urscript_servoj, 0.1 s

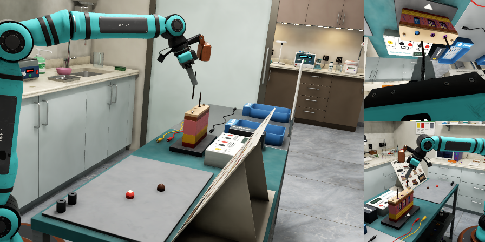R joints -55 1 85 -11 68 23, 490 549 268, 39 26 -88, -56 83 0, 5. Camera 1084 -755 480, -42 87 -25, 88 46 10
servoj([-0.9625, 0.0102, 1.4898, -0.1865, 1.1818, 0.4014])
rq_move(245)

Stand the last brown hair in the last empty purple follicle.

servoj([-0.9987, 0.0636, 1.4661, -0.2027, 1.1536, 0.4459])
rq_move(255)
